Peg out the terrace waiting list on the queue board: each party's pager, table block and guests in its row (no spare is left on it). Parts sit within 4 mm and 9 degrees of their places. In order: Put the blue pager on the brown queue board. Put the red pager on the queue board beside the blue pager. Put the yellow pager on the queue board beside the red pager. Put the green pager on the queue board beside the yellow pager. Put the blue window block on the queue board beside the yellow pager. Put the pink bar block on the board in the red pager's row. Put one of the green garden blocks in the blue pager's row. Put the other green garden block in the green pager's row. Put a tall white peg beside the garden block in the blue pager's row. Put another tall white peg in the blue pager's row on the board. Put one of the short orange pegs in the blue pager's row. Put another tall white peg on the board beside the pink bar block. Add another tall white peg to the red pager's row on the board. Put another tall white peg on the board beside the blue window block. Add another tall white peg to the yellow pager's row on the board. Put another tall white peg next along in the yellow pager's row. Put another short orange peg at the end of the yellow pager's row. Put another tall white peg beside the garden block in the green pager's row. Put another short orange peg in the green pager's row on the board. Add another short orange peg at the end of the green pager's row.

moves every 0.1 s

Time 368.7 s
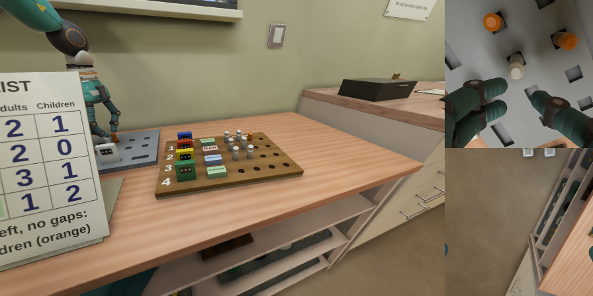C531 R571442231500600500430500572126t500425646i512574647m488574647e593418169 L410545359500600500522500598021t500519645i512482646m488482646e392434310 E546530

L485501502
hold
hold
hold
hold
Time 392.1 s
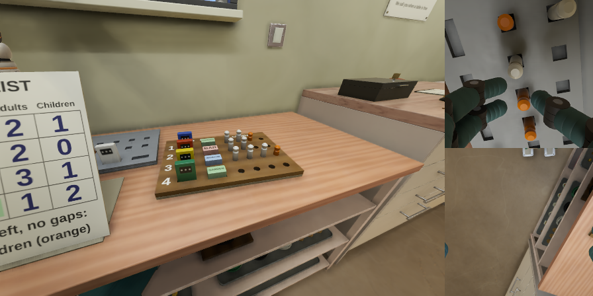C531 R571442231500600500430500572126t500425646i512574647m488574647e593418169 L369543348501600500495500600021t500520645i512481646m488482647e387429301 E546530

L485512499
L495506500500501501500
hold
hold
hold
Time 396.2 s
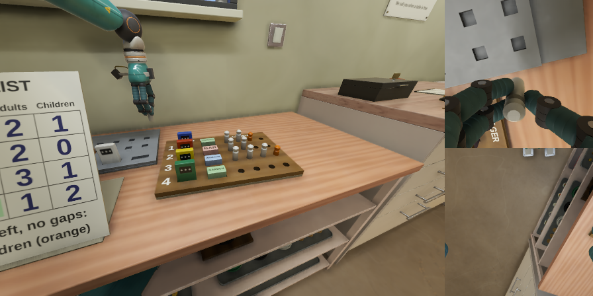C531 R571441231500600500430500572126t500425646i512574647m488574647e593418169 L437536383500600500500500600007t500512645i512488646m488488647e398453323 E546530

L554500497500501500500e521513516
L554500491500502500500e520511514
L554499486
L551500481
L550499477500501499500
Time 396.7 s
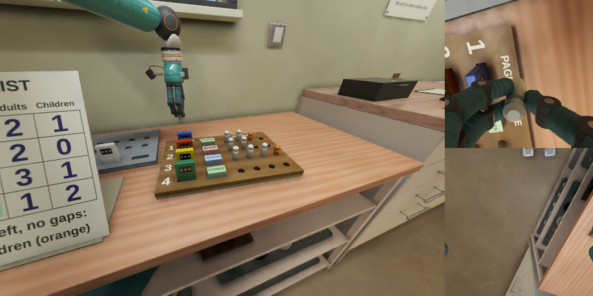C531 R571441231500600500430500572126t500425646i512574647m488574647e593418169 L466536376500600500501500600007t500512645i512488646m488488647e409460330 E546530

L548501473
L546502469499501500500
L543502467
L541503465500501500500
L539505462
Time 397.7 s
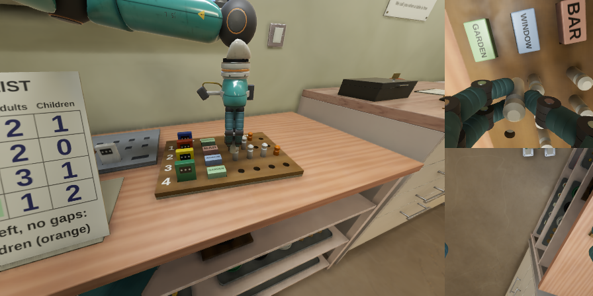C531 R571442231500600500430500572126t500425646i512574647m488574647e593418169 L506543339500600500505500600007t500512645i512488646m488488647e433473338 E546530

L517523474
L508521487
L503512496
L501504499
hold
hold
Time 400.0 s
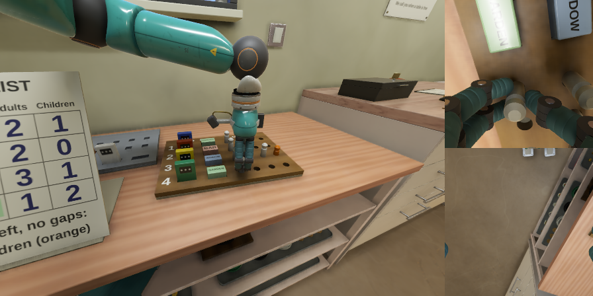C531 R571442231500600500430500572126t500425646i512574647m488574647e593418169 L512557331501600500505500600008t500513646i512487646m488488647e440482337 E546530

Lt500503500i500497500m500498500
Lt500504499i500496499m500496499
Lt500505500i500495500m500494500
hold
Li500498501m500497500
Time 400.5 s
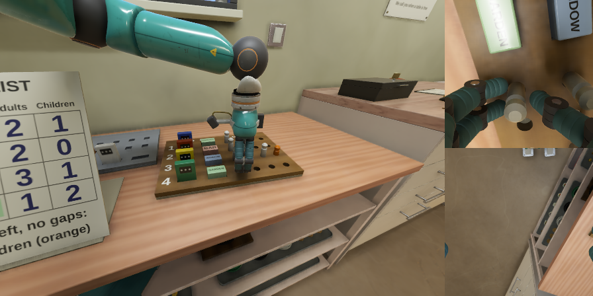C531 R571441231500600500430500572126t500425646i512574647m488574647e593418169 L512557331501600500505500600020t500519645i512482646m488482647e440482337 E546530

L500495500
L500484500
L500469501
L499456501
L495448501
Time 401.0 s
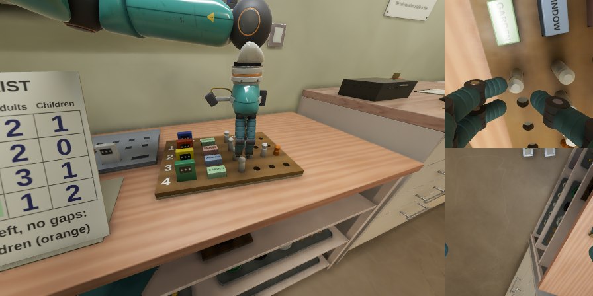C531 R571441231500600500430500572126t500425646i512574647m488574647e593418169 L511541331501600500505500600021t500519646i512481647m488481647e438476338 E546530

L491445502500501500500
L484447503e483468499
L476450504499501500500
L468456505499502500500
L461462507
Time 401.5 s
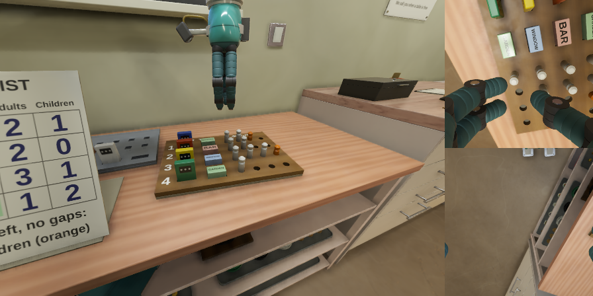C531 R571441231500600500430500572126t500425646i512574647m488574647e593418169 L499514333501600500508500600021t500519646i512481647m488481647e426459337 E546531

L454471508500501501500
L449479508500502501500
L447486509
L445492509500502500500
L444496509
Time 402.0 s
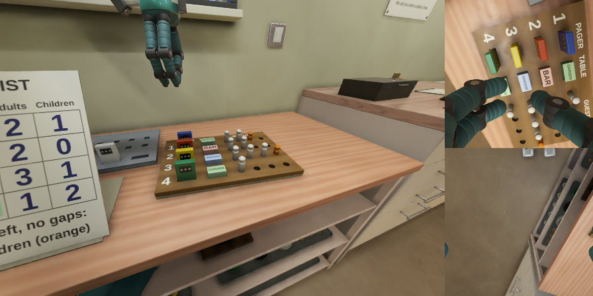C531 R571441231500600500430500572126t500425646i512574647m488574647e593418169 L470506338501600500511500599021t500519646i512481647m488481647e400444322 E546530

L444499509500502501500
L444500509500502501500
L444500510e475477458
L443500510500502500500e479482461
Re501502502 L443500509e484485464
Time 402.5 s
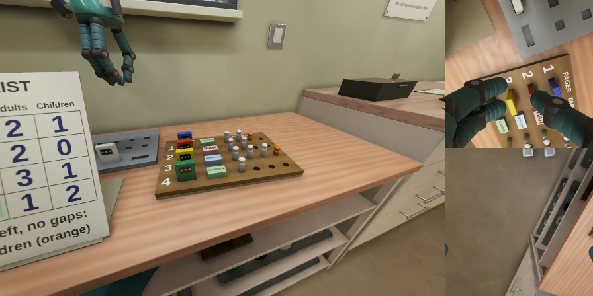C531 R571442231500600500430500572126t500425646i512574647m488574647e593418169 L443506342501600500513500599021t500519646i512481647m488481647e385431299 E546531

L443500508500502501500e488488467
L445500509501502501500e491492472
L445502509501502501500e492494476
L444505509500502501500e494497482
L445510509500502501500e495500488
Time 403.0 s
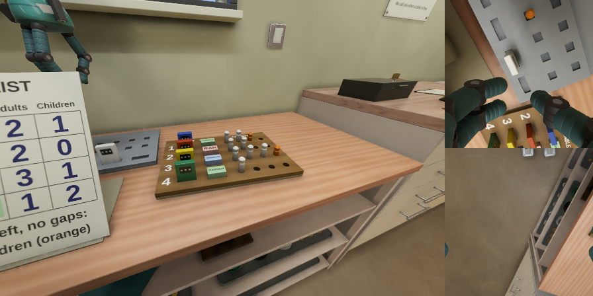C531 R571442231500600500430500572126t500425646i512574647m488574647e593419169 L409508347501600499517500599021t500519646i512481647m488481647e379426285 E546530

L447516509500502501500e496503493
L451524508501502501500e496505499
L455532506501502501500e497508505
L462539505500502501500e498510511
L470546505e501513518
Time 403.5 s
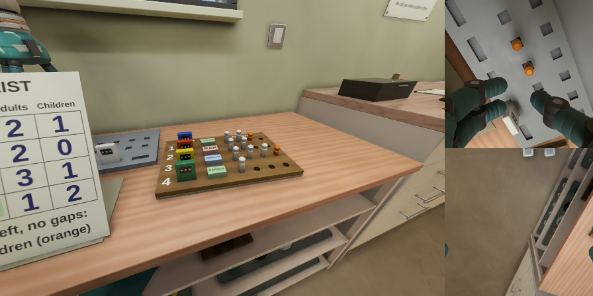C531 R571442231500600500430500572126t500425646i512574647m488574647e593419169 L386524351501600499520500598021t500519646i512481647m488481647e378430286 E546530

L478550504500501501500e503514522
L486553502e505515525
L492546501501501501500e505514523
L496535500
L499521500
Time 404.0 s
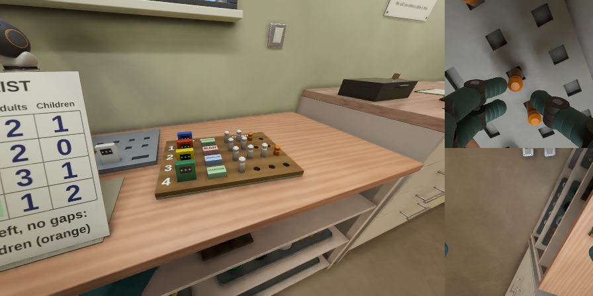C531 R571441231500600500430500572126t500425646i512574647m488574647e593419169 L380548352500600500521500598021t500519646i512481647m488481647e380438298 E546530

L500509500
hold
hold
hold
L500506500
L500513499
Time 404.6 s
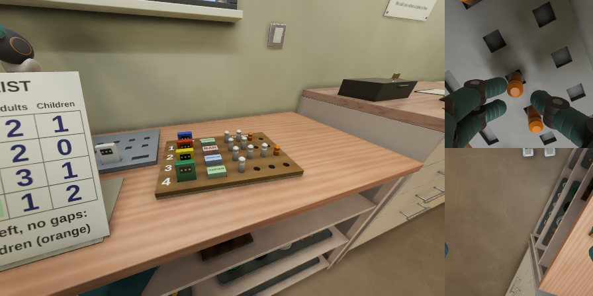C531 R571442231500600500430500572126t500425646i512574647m488574647e593419170 L380551352500600500521500598021t500519646i512481647m488481647e381439300 E546530

L500518499
L500520500
L500516500
L500509500
L500504500
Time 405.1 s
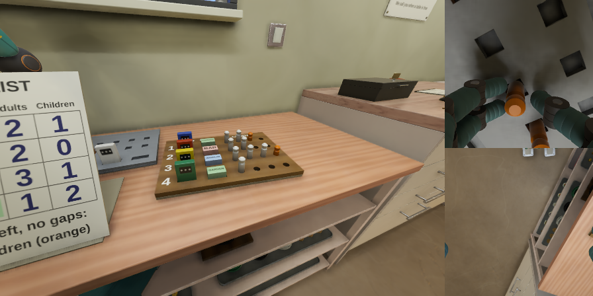C531 R571442231500600500430500572126t500425646i512574647m488574647e593419169 L380558351500600500521500598021t500519646i512481647m488481647e384442305 E546530

hold
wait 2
Lt500495500i500506500m500505500
hold
Lt500495500i500506500m500506500
Li500502500m500503500
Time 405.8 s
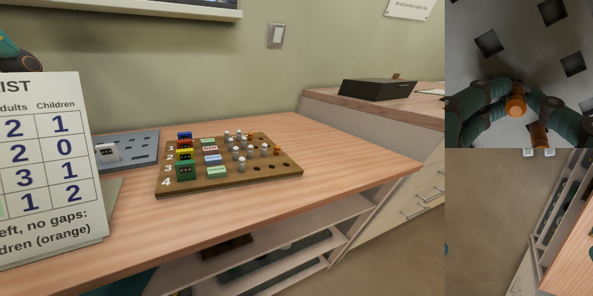C531 R571442231500600500430500572126t500425646i512574647m488574647e593419169 L380559352500600500521500598012t500515646i512487647m488486647e384442306 E546530

Lt500496499i500504499m500504499
Lt500492496i500506497m500506497
Lt500494497i500505498m500505498
Lt500493497i500505498m500506498
L500494500m500506498
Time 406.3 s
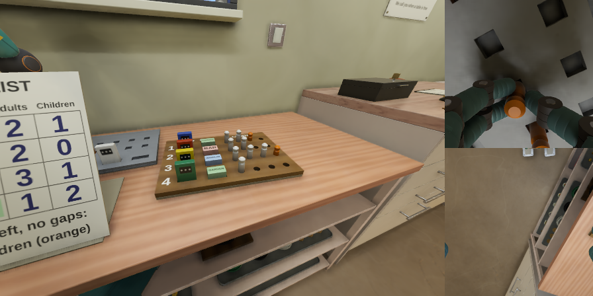C531 R571442231500600500430500572126t500425646i512574647m488574647e593419169 L380559352500600500521500598008t500513645i512489646m488487646e384442306 E546530

L500485500
L506474499
L517464497
L529463496500501499500
L541471495t500493497i500505498m500507497
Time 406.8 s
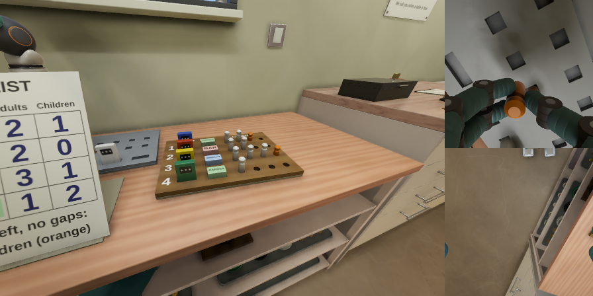C531 R571442231500600500430500572126t500425646i512574647m488574647e593419169 L387544351500600500522500598008t500513645i512489646m488487646e380435297 E546530

L549482495t500491497i500506498m500508497
L553490494499501500500
L555495493
L555498493500501499500t500491496i500507497m500508497
L554500493
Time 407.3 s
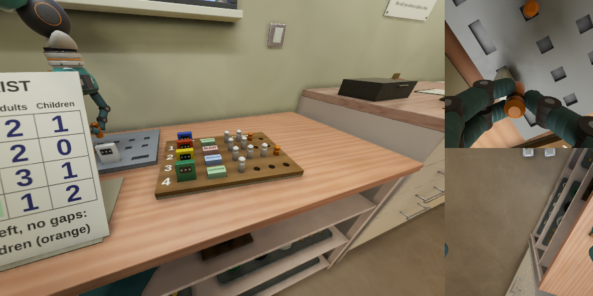C531 R571442231500600500430500572126t500425646i512574647m488574647e593419170 L415538347500600500524500597007t500512645i512489646m488487646e383433299 E546530

L554500494500501499500m500509497
L555500493t500491496
L555500493499501499500
L554500493
L554501494500501500500
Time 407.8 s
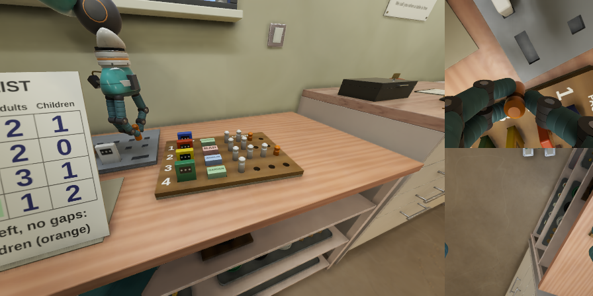C531 R571442231500600500430500572126t500425646i512574647m488574647e593419170 L441538344500600500525500597007t500512645i512489646m488487646e390440312 E546530

L555501493
L555500493500501499500
L554499493500502499500
L554500493e536519527
L554500493500501500500
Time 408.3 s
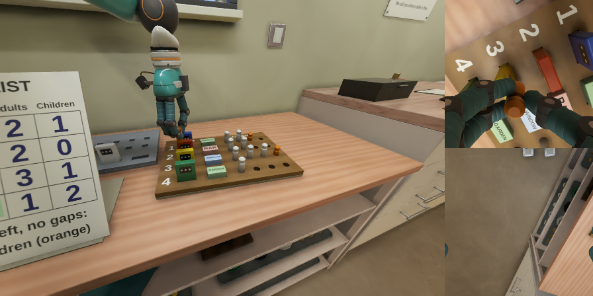C531 R571442231500600500430500572126t500425646i512574647m488574647e593419169 L474538340500600500528500596007t500512645i512489646m488487646e406452328 E546531

L554500493500501500500
L553502493
L554500493500501500500
L553503493
L553507493500501500500e551514509
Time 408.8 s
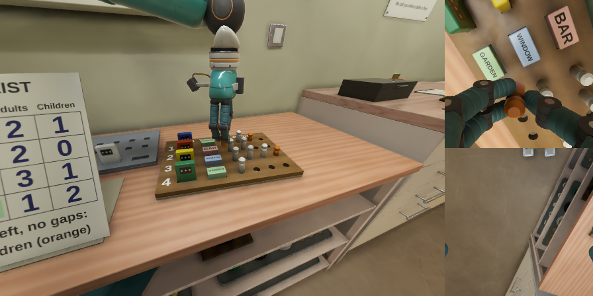C531 R571442231500600500430500572126t500425646i512574647m488574647e593419169 L503539336500600500530500596007t500512645i512489646m488487646e432462337 E546530

L549515493
L542526494
L530530496501501499500
L515527498
L506518500
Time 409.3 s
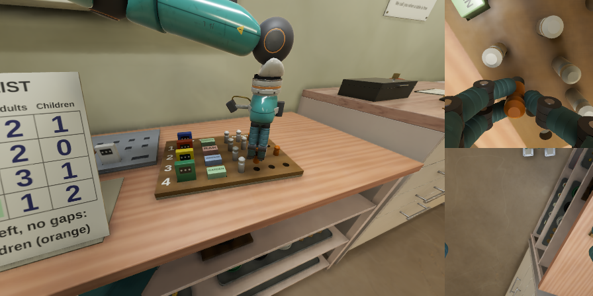C531 R571442231500600500430500572126t500425646i512574647m488574647e593419169 L522551334500600500531500595007t500512645i512489646m488487646e452472338 E546531

L501508500500500500500
hold
hold
L500500500
L500502500
L500504499
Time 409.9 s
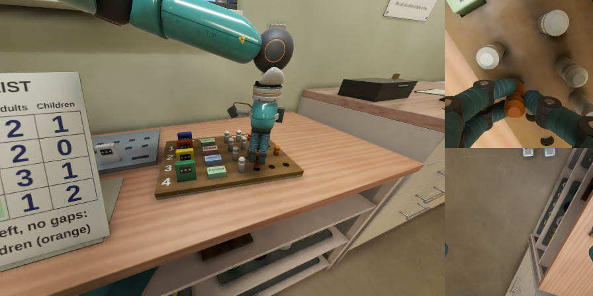C531 R571442231500600500430500572126t500425646i512574647m488574647e593419169 L523554334500600500531500595007t500512645i512489646m488487646e452473338 E546530

L500505499
L500505500t500490496i500506498m500510496
L500505501
L500505500
L500506500
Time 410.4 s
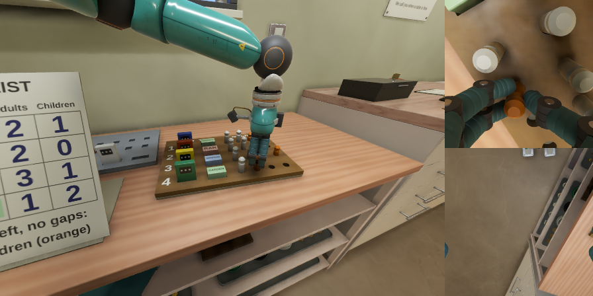C531 R571442231500600500430500572126t500425646i512574647m488574647e593419169 L523556334500600500531500595007t500512645i512489646m488487646e453475338 E546530

L500506500
L500505500
L500505500
hold
hold
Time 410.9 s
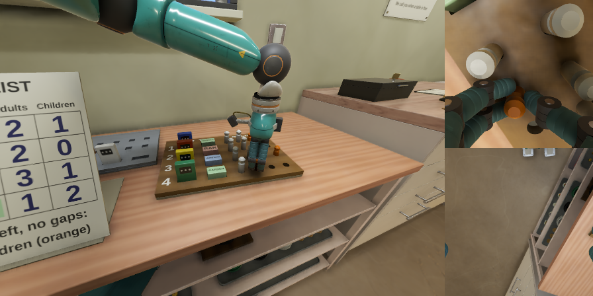C531 R571442231500600500430500572126t500425646i512574647m488574647e593419169 L523559334500600500531500595007t500512645i512489646m488487646e453476338 E546530

hold
Lt500495498i500503499m500505498
Lt500499500i500501500m500501500
Lt500502500i500498500m500498500
Lt500503500i500497500m500497500
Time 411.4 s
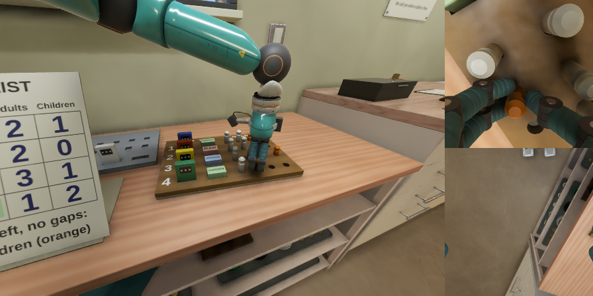C531 R571442231500600500430500572126t500425646i512574647m488574647e593419169 L523559334500600500531500595010t500514645i512488646m488486647e453476338 E546530

Lt500503500i500496500m500496500
Lt500504500i500496500m500496500
Li500496500
L500500500i500497500
Lt500502500
Li500498500
L500495500
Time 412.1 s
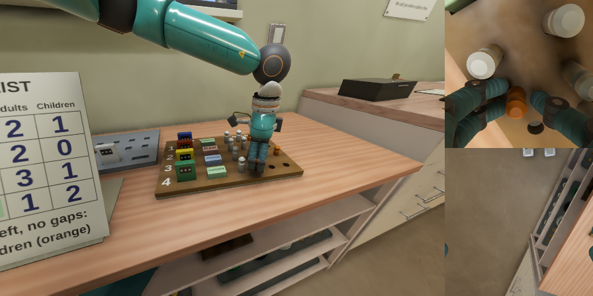C531 R571442231500600500430500572126t500425646i512574647m488574647e593419169 L523559334500600500531500595020t500519645i512482646m488482647e453476338 E546530

L500485500
L499472501
L495460502500499500500
L483462503
L463479506
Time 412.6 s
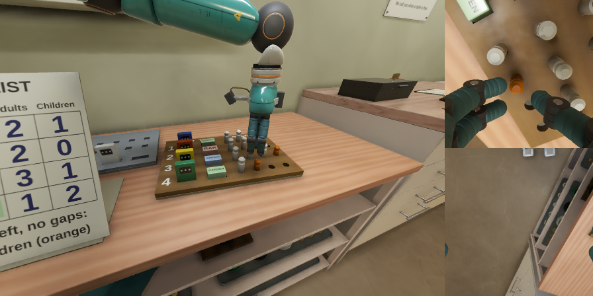C531 R571442231500600500430500572126t500425646i512574647m488574647e593419169 L519544334500600500530500595021t500520645i512481646m488482647e447468339 E546530

L450493509
L446499510500499500500e451484495
L446500509
L446500509499499501500
L447500509499498501500
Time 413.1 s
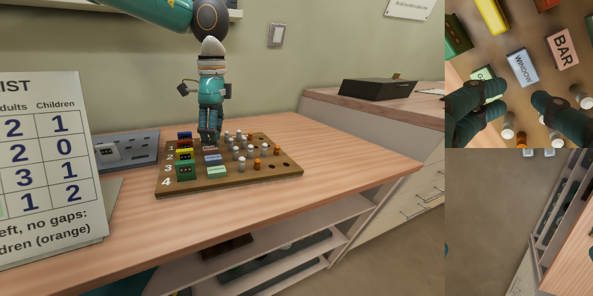C531 R571441231500600500430500572126t500425646i512574647m488574647e594419169 L491542339500600500529500596021t500520645i512481646m488482647e421459335 E546531

L447501509
L446500510500499500500
L446500510500499500500
L446500509500499500500
L446500509500499500500
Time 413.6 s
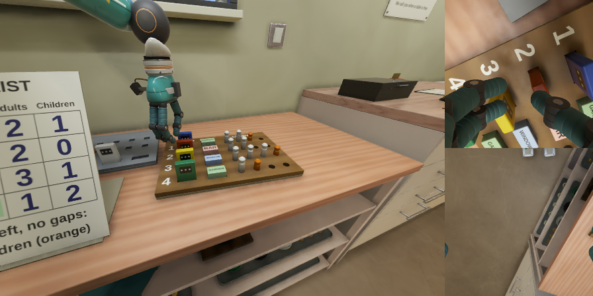C531 R571441231500600500430500572126t500425646i512574647m488574647e594419169 L465542343500600500527500596021t500520645i512481646m488482647e400449323 E546530

L446500509500499500500
L446500510500498501500
L446500510
L446500509500499500500
L446500509500499500500e486487478
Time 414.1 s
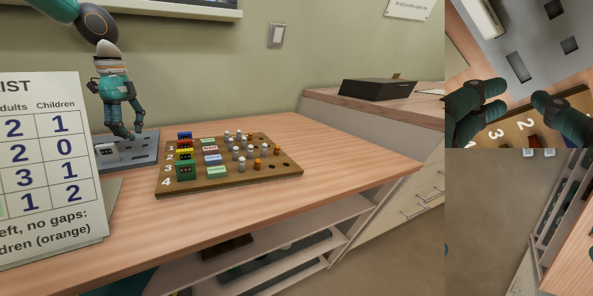C531 R571442231500600500430500572126t500425646i512574647m488574647e593419169 L433542349500600500524500597021t500520645i512481646m488482647e389438310 E546530

L446500509e488491481
L446500509501499501500e491493484
L446501509
L448503509500499500500
L450507509
